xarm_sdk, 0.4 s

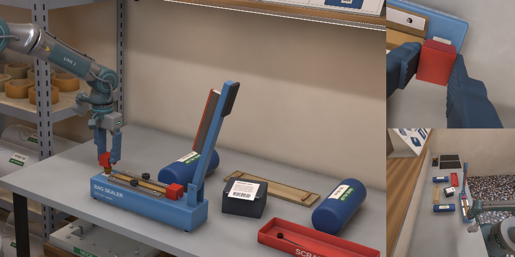R 444 -274 129, 2 0 -100, 25 97 0, 34. Base. Camera -1102 -1032 854, 90 28 -34, 31 -95 4
arm.set_servo_cartesian([443.7, -274.2, 128.7, 179.8, 1.1, 165.5])
arm.set_gripper_position(325)
base.move(0.0, 0.0, 0.0)

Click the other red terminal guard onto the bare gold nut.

arm.set_servo_cartesian([444.2, -273.3, 115.7, 179.8, 1.1, 165.5])
arm.set_gripper_position(0)
base.move(0.0, -0.1, 0.0)
